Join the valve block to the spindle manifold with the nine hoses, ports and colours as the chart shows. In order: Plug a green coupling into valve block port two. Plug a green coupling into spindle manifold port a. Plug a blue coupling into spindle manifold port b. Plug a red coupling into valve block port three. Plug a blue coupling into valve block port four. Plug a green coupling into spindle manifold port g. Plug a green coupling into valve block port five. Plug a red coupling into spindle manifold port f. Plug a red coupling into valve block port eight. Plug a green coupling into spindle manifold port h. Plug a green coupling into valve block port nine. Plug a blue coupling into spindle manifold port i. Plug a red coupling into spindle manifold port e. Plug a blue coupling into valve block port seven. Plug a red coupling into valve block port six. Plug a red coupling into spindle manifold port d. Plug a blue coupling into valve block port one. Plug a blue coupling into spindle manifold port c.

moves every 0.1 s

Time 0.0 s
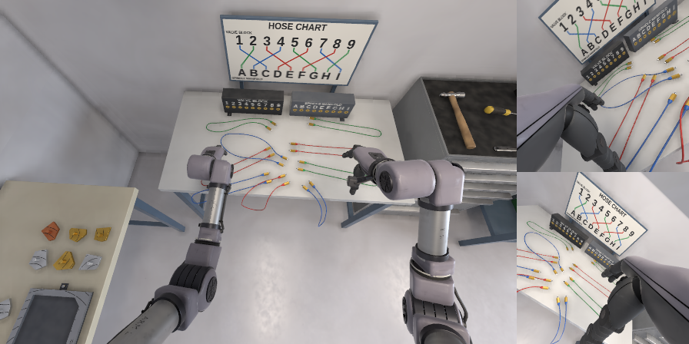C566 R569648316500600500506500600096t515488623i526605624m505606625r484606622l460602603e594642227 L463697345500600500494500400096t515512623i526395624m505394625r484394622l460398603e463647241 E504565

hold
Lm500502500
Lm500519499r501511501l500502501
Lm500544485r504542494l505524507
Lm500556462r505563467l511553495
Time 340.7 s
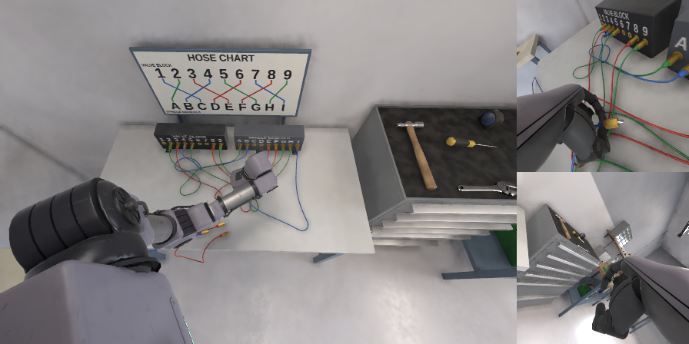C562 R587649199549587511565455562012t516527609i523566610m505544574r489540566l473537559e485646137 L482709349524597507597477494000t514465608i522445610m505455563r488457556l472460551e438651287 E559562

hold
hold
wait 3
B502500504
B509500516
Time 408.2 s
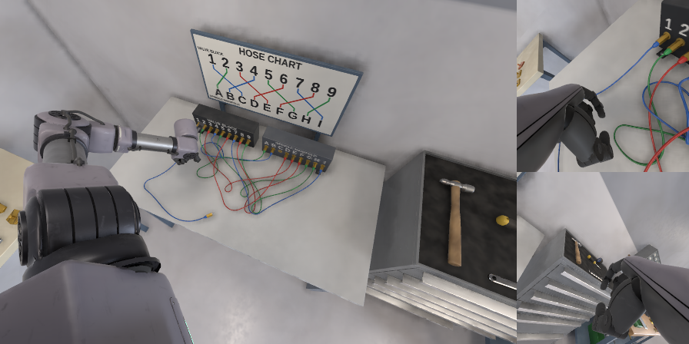C562 R592651196549586511565455561012t516527609i523566610m505544574r489540566l473537559e487647138 L431703370527595483590469469012t515473608i523434609m505457574r489460566l473462559e390599328 E559562

B507462508
B504477504
hold
hold
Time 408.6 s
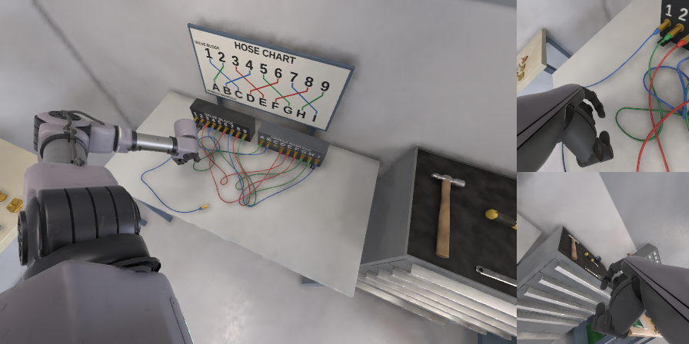C562 R594649199549586511564455562012t516527609i523566610m505544574r489540566l473537559e491646137 L430701370527595484590469470012t515473608i523434609m505457574r489460566l473462559e391598326 E559562

hold
hold
hold
hold
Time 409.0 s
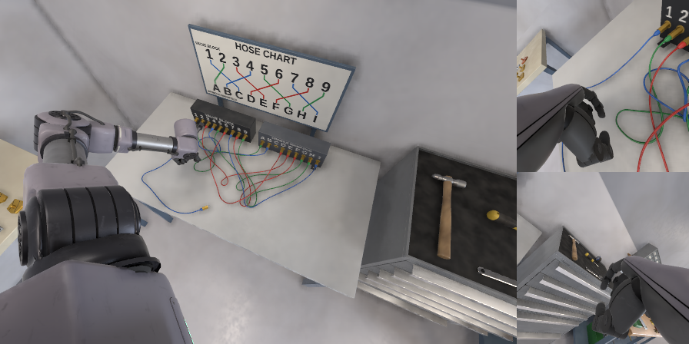C562 R594649199549587511564455562012t516527609i523566610m505544574r489540566l473537559e491646137 L430701371527595484590469470012t515473608i523434609m505457574r489460566l473462559e391598326 E559562

hold
L501500493501502500500
L502501484503505501500
L504502470505510503500
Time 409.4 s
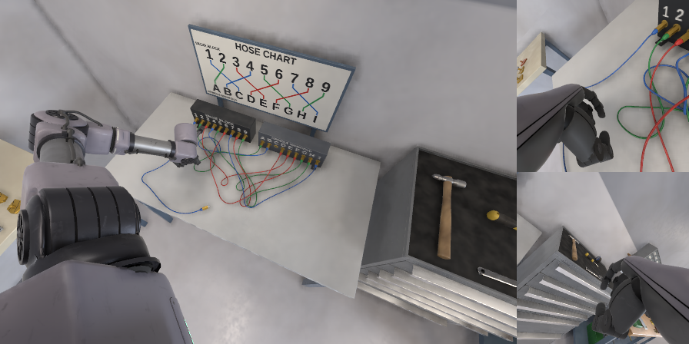C562 R594649199549587511564455562012t516527609i523566610m505544574r489540566l473537559e491646137 L430701367525596485589471465012t515473608i523434609m505457574r489460566l473462559e390596325 E559562

L506504458507514503500
L507505449509517503500
L507504444511519503500
L509504441511520504500
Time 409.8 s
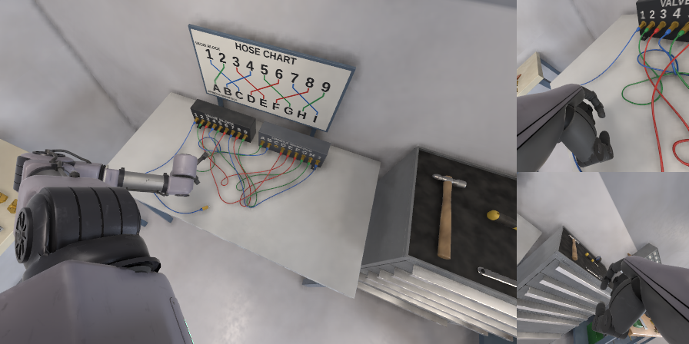C562 R594649199549587511564455562012t516527609i523566610m505544574r489540566l473537559e492646137 L433703346518598493578481441012t515473608i523434609m505457574r489460566l473462559e382608306 E559562

L509504439512520504500
L509506440512519504500
L507507446511518504500
L504509461508514503500
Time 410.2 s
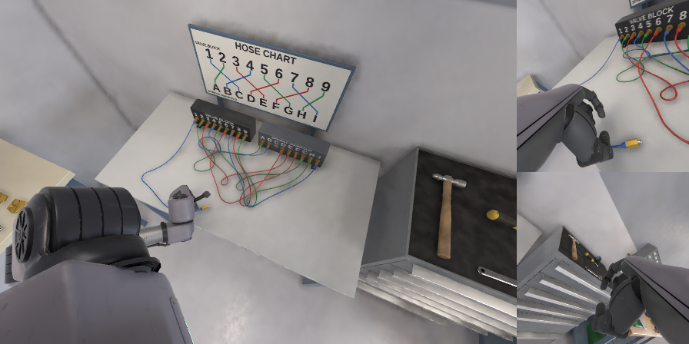C562 R594649199549586511564455562012t516527609i523566610m505544574r489540566l473537559e491646138 L436705324511599504561496421012t515473608i523434609m505457574r489460566l473462559e382625264 E559562

L501512474505510502500
L499514490503505501500
L498514498
L498511502
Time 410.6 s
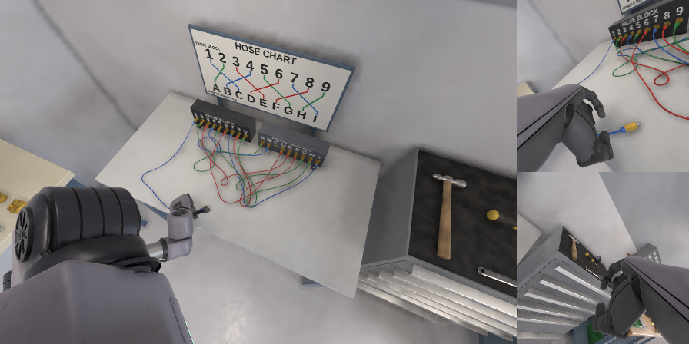C562 R594649199549586511564455562012t516527609i523566610m505544574r489540566l473537559e491646137 L435710320510599507556500417012t515473608i523434609m505457574r489460566l473462559e386627251 E559562

L498507502500501499500
hold
L499501501500500500500
hold
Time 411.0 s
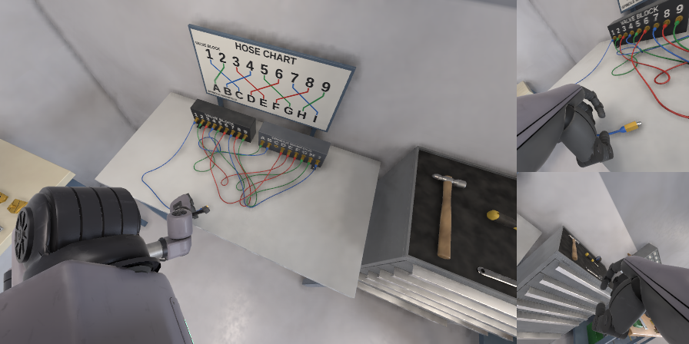C562 R594649199549587511564455562012t516527609i523566610m505544574r489540566l473537559e492646137 L435712320510599507555500417012t515473608i523434609m505457574r489460566l473462559e386627252 E559562

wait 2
L500500499
L501502500
L503505501
L507510504
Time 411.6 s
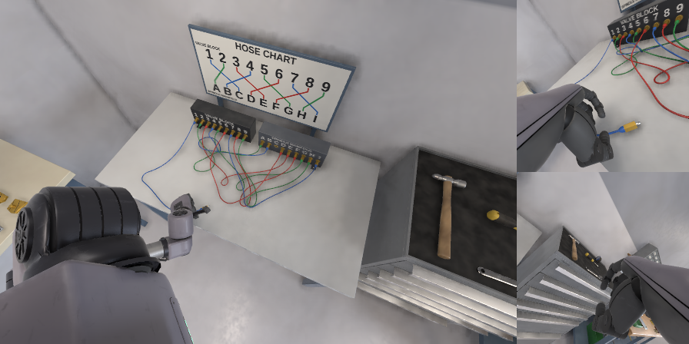C562 R594649199549587511564455562012t516527609i523566610m505544574r489540566l473537559e492646137 L435713321510599507555500417012t515473608i523434609m505457574r489460566l473462559e387628252 E559562

L510516506500499500500
L511519507
L510519505
L506515503
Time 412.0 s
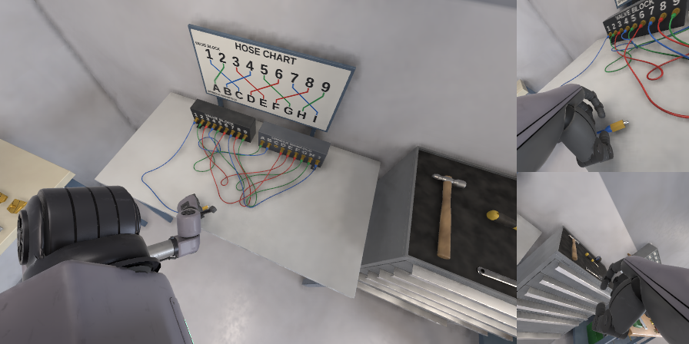C562 R594649199549586511564455562012t516527609i523566610m505544574r489540566l473537559e491646137 L440720323510599507556500417012t515473608i523434609m505457574r489460566l473462559e393633253 E559562

L503512501
L500509501500499500500
L500506500
L500503500
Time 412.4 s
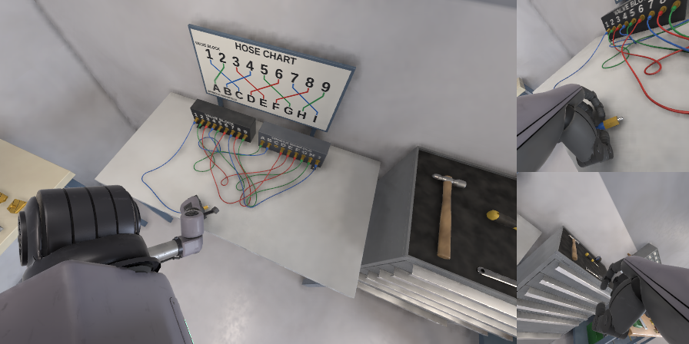C562 R594649199549586511564455562012t516527609i523566610m505544574r489540566l473537559e491646137 L440724323510599507557500418012t515472608i523434609m505457574r489460566l473462559e396636253 E559562

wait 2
Lt501496500i500503500
Lt500494500i499505500
hold
Li500505500
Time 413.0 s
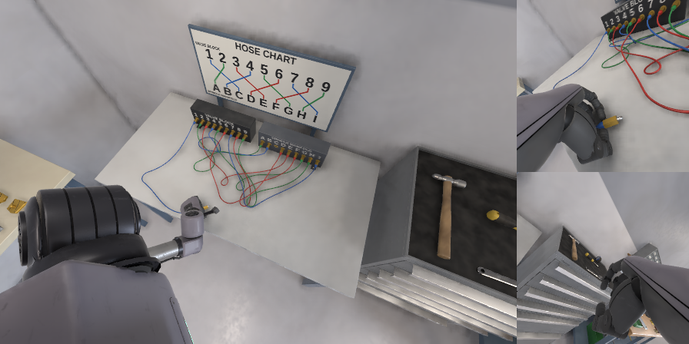C562 R594649199549587511564455562012t516527609i523566610m505544574r489540566l473537559e491646137 L440724323510599507557500418005t515467608i522438609m505457574r489460566l473462559e396636253 E559562

L500501500i499505500
hold
Lt500498501i499505500
Lt501500500i500501499
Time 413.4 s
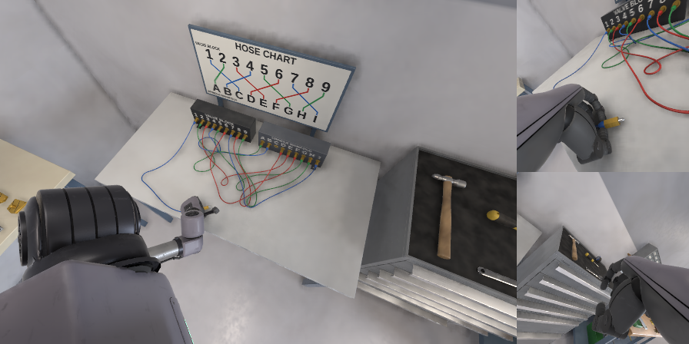C562 R594649199549587511564455562012t516527609i523566610m505544574r489540566l473537559e492646137 L440724323510599507557500418002t515467608i522443609m505457574r489460566l473462559e396636253 E559562

Lt501496498i500504497m500500498r500499498l500500498
Lt502493496i500507495m500500497r500500497
Lt501492497m500500497l500500497
Lt501491497i499508496m500500497r500500497
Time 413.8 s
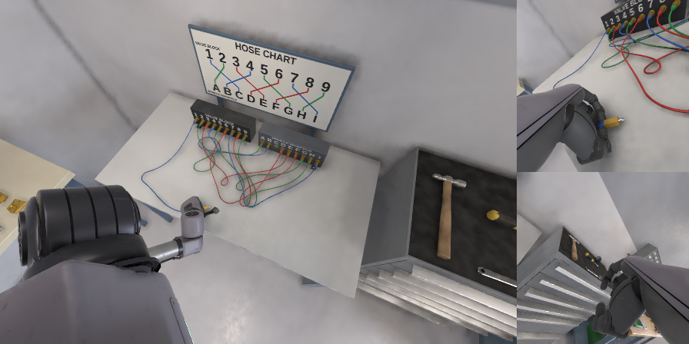C562 R594649199549587511564455562012t516527609i523566610m505544574r489540566l473537559e491646137 L440724323510599507557500418000t515465607i522444608m505457571r489460563l473462557e396636253 E559562

L500499500m500500497r500500497l500500498
L500497500m500500497l500500498
L500494500i499509496m500500497r500500497l500500498
L500489500m500500497l500499498
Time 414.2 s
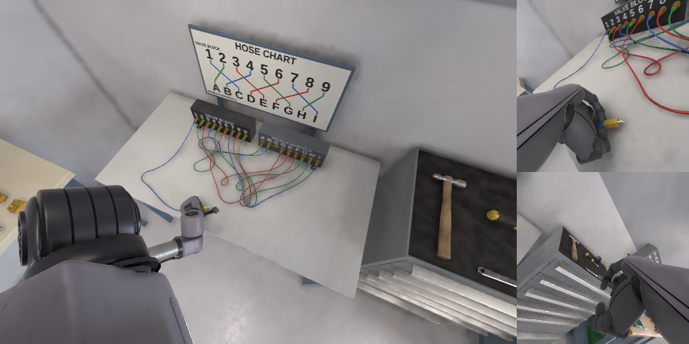C562 R594649199549587511564455562012t516527609i523566610m505544574r489540566l473537559e492646137 L440723323510599507557500418000t514464607i522445609m505457568r489460560l473462554e395635253 E559562

L501484501
L504479504m500500497r500499498l500499498
L510477508
L519475514
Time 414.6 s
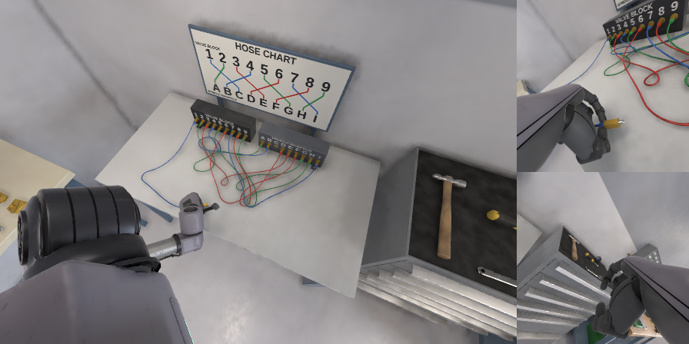C562 R594649199549587511564455562012t516527609i523566610m505544574r489540566l473537559e492646137 L442715325510599507557500418000t514465607i522445609m505457564r488459557l473461552e393634254 E559562

L521478515t503491496m500499499r500499499l500499499
L518483513
L510491508
L504497503m500499499r500499499l500499499
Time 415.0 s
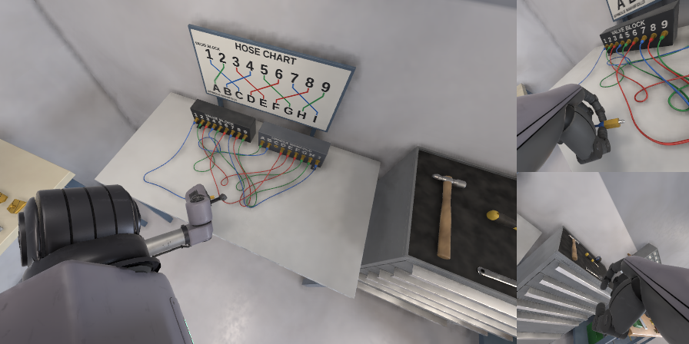C562 R594649199549586511564455562012t516527609i523566610m505544574r489540566l473537559e491646137 L449708330510599507557500418000t515465608i522445609m505456563r488458556l472460551e396636258 E559562

hold
hold
hold
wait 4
B503499500
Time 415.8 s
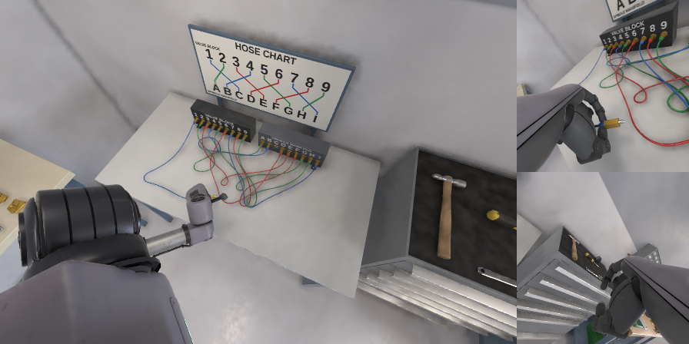C562 R594649199549587511564455562012t516527609i523566610m505544574r489540566l473537559e492646137 L449708330510599507557500418000t515465608i522445609m505455563r488457555l472460551e396637259 E559562

B511495500
L501500501 B524488500
B536480499
B546475499
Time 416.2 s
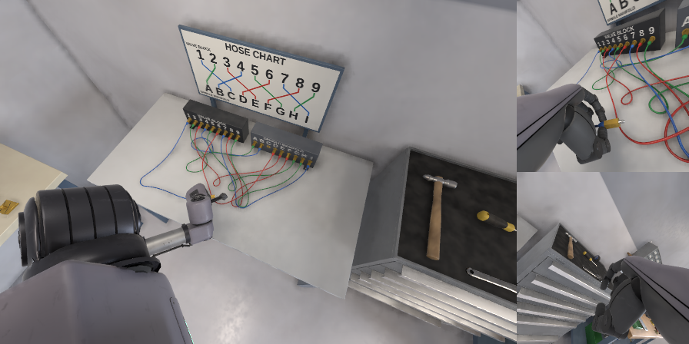C562 R593651200549586512564455562012t516527609i523566610m505544574r489540566l473537559e488647138 L448709330510599507557500418000t515465608i522445609m505455563r488457555l472460551e392638258 E559562

B553471499
B557470499
B558469499
B554471500
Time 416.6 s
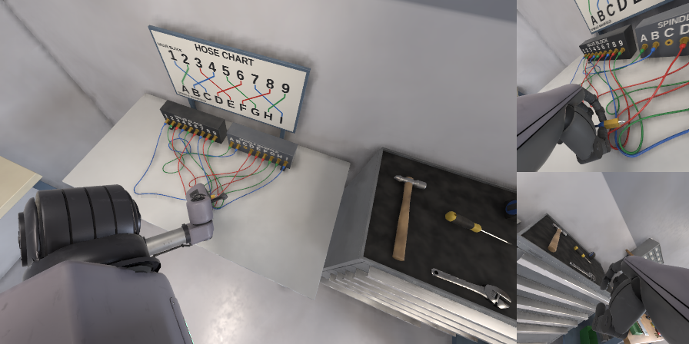C562 R594648203549586511565455562012t516527609i523566610m505544574r489540566l473537559e488644141 L450706335510599507556500417000t515465608i522445609m505455563r488457555l472460551e393635263 E559562

B549474500
B539479499
B528485499
B516492500
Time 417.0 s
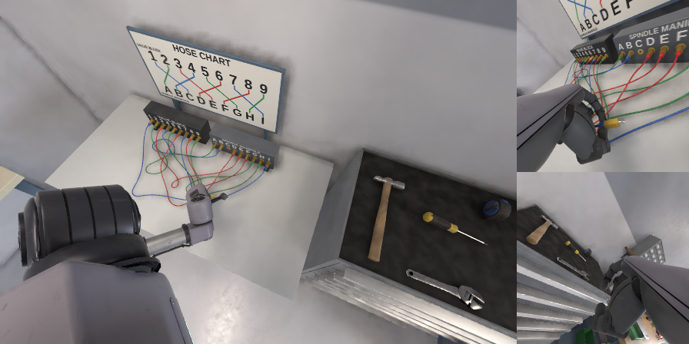C562 R596647204549586511565455562012t516527609i523566610m505544574r489540566l473537559e491644142 L452706335510599507556500417000t515465608i522445609m505455563r488457555l472460551e397635264 E559562

hold
hold
hold
hold
